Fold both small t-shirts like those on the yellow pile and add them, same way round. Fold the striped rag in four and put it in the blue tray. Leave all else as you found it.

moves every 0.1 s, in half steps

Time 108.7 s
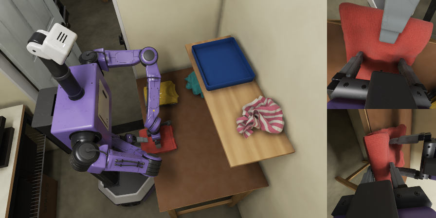C558 R449801383583553517551415511030e465738329 L466800386500600500480500598094e465701458

hold
hold
R500500500500500500490
R500500500501500502490
R500500500501500502490
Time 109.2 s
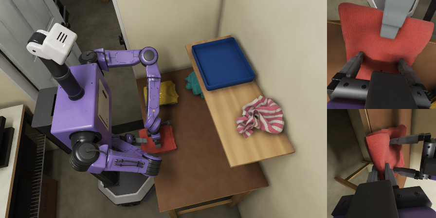C558 R449801383583553518551415511011e465738329 L466800386500600500480500598094e465701458

R500500500500500500490
R500500500498502501494
R500500500498502501494
hold
hold
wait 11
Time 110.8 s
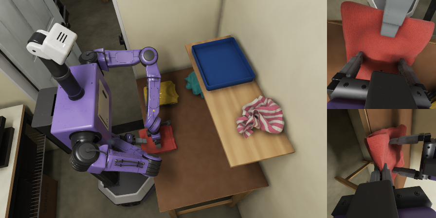C558 R449800383583553517552415511009e465738329 L466800386500600500480500598094e465701458

L502484504500496500500
L505458509500490500500e500474516
L510424515498482501500e497450533
L511400521498476501500e493432542
R500500500 L512392523498470501500e489424540
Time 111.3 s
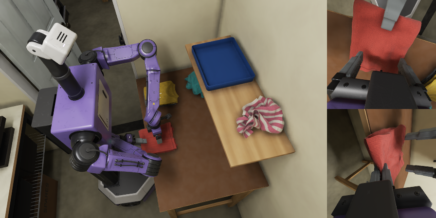C558 R449800383583553517552415511009e465738329 L468787389500600499469501595094e464694462

L510396524501464502500e487426534
L510400524501462502500e482430534
L510400524501460502500e478430532
L509404525501460502500e475432534
L509404525501458502500e471434531
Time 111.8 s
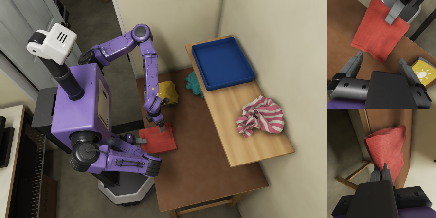C558 R449800383583553517552415511009e465738329 L470764395500600499442500581094e460677471

L509404525500458500500e468434529
L509404525500460500500e465436528
L509404525501460502500e462438527
L509404525501460502500e460442523
R504498500 L511400526501460502500e457442521
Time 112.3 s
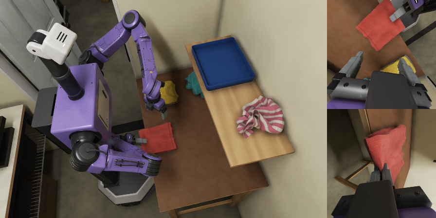C558 R449800383583553517552415511009e465738329 L472743400500600499419500559094e452663478

R512494501501500502500 L513398525503460501500e456444519
R522488502500500504500 L517394527503460501500e453446518
R530482505499500507500 L519390526500460500500e451448515
R537478505499500507500 L521388527500458500500e449450511
R537478505499500507500 L521388527500458500500e451452506
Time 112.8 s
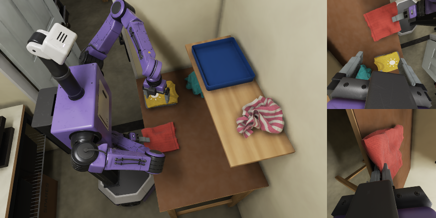C558 R454797384581556517555417511009e470731330 L476718407500600499405500530094e441651482

R537478505499500507500 L520388530501460502500e454454499
R539476504499500507500 L520390528501462502500e457458496
R543468504498500513500 L519408524501470502500e467466493
R549460503495500521500 L518428520500476500500e476476493
R553452501494500528500 L518442517500482500500e482482492
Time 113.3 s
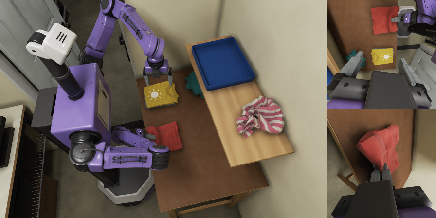C558 R464790384575564515563423513009e477715329 L480697412500600499400500505094e432642481

R556450502493500529500 L518446517502484499500e485484492
R556450502494500528500 L517446516502484499500
R553448501494500528500 L516446517500486500500
R546444501495500530500 L515452515500486500500
R537438501494500531500 L514458513500488500500
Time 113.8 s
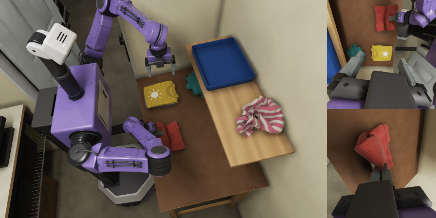C558 R476778385559580512578440516009e480692318 L483685416500600499400500494094e429639479

R524434498493500533500e485434438 L510468510
R514428497493500533500 L506474508500494500500
R509426495494500535500 L506478506500494500500
R509424495493500533500 L505476504500494500500
R510424497493500533500e479458461 L505476504500494500500
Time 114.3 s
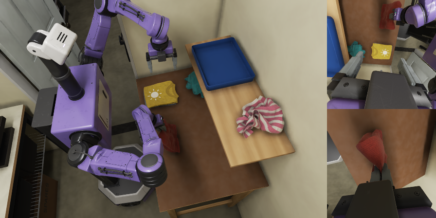C558 R479762384536593507591463519009e476678306 L485679417500600499401500488094e427637477

R510422497493500533500e481468469 L505478504500494500500
R509422495494500535500 L507480505
R509424495493500533500 L507480505500494500500
R504436495494500528500 L505482504
R504452498496500522500 L503486505
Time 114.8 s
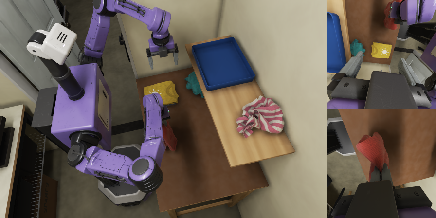C558 R481746383513599503597487520008e472670300 L487674418500600499401500484094e427635476

R502472499 L501492502500498500500
hold
hold
R499500498498500501500 L500500500
hold
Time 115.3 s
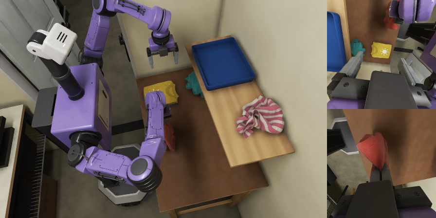C558 R481743383509600502598491520008e471669300 L487674419500600499401500484094e426635475

hold
hold
hold
hold
hold
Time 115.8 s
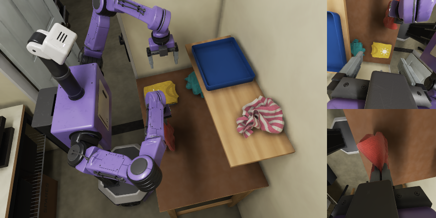C558 R481743383509600502598491520008e471669300 L487674419500600499401500484094e426635475

hold
hold
hold
hold
hold
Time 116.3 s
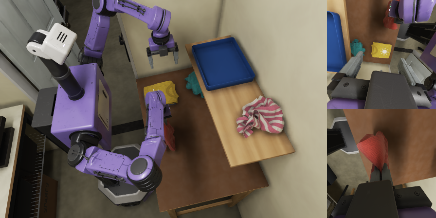C558 R481743383509600502598491520008e471669300 L487674419500600499401500484094e426635475

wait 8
B500500505
B500500516
B500500531
R500500504 L498500505 B500500545
L498500508500500500500 B500500557
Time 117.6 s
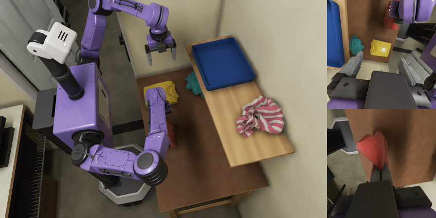C558 R481743390509600503596491527008e477669307 L484674426500600500403500476094e419635478

R498500505500498500500 B500500567
B500500574
B500500578
B500500579
B500500577
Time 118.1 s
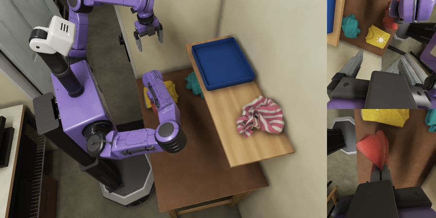C558 R477743413508600505587491549008e494669334 L471674449500600500411500455094e394635484

B500500571
B500500563
B500500553
B500500542
B500500527
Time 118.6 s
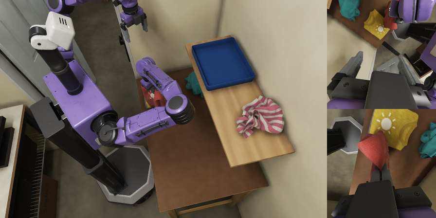C558 R467743435506600506572491568008e502669359 L453674468500600499424500435094e372635485

L503500496 B500500513
R503500496 L504500495
hold
hold
hold
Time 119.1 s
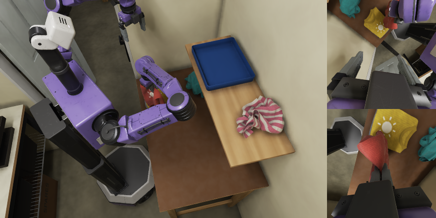C558 R466743436506600507571491570008e503669361 L452674469500600500426500433094e370635484

hold
hold
hold
hold
hold
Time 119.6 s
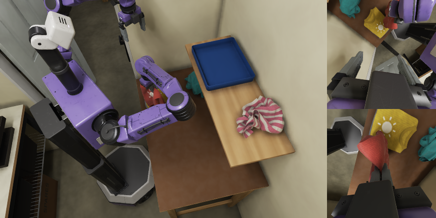C558 R466743436506600507571491570008e503669361 L452674469500600500426500433094e370635484

hold
hold
hold
hold
hold
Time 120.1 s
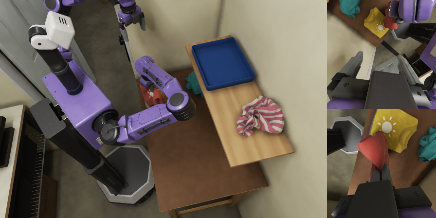C558 R466743436506600507571491570008e503669361 L452674469500600500426500433094e370635484

hold
hold
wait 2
R502498504500492500500
R504498507497484499500
R509496513496472497500
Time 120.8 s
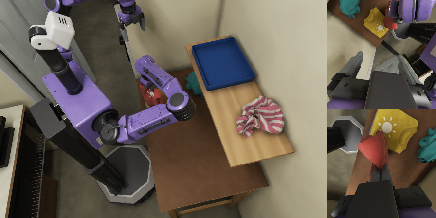C558 R467743437506600507568491573008e503669361 L452674469500600500426500433094e370635484

R511496517494464497500
R513496520494458497500
R511496521494456497500e502518517
R511496521496456497500
R512496518496458497500
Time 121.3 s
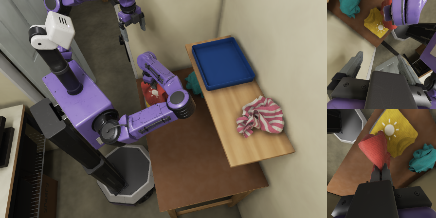C558 R469742441507600504542494590008e503672365 L452674469500600500426500433094e370635484

R513494520495458496500
R512496518494458497500
R511494521494456497500
R513494520494458497500e500520518
R514496522495456496500e501520515
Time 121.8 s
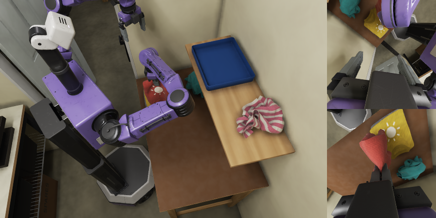C558 R472741446508600502510497599008e503674369 L452674469500600500426500433094e370635484

R515500519495458496500e501522515
R516500521496456497500
R516500521496458497500
R517498523496456497500
R517500523495458496500
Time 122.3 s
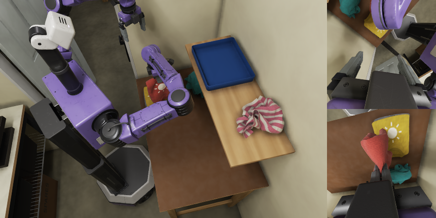C558 R476741450510600501477501597008e503679372 L452674469500600500426500433094e370635484

R517498523495458496500
R516500521495458496500e499522514
R516500521496456497500
R516500521496456497500
R517498523496456497500
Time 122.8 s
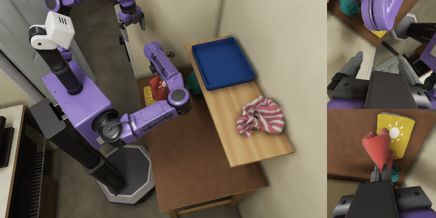C558 R479741455512599502446505584008e502683376 L452674469500600500426500433094e370635484

R517498523495458496500
R516500521495458496500
R517500523497458495500e496518514
R518500522495456496500e496522514
R522502520495456496500e496522514
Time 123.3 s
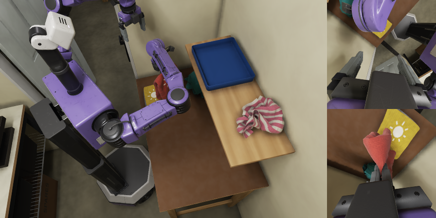C558 R483741460514599502422510562008e501686379 L451674469500600500426500433094e370635484

R526502518494458494500e496518514
R528504519494458492500e496520514
R528502519494458492500
R526504520494458492500
R526504520494458492500
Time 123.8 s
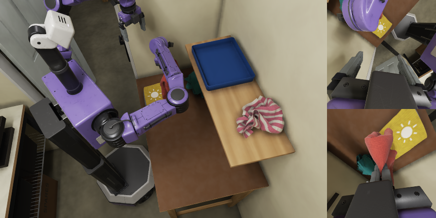C558 R489742465518598502407516532008e500690382 L452674469500600500426500433094e370634484

R529502521494458492500
R529502521494458492500
R528502519494458492500e493518513
R526504520493458490500e491522514
R528502519494460492500
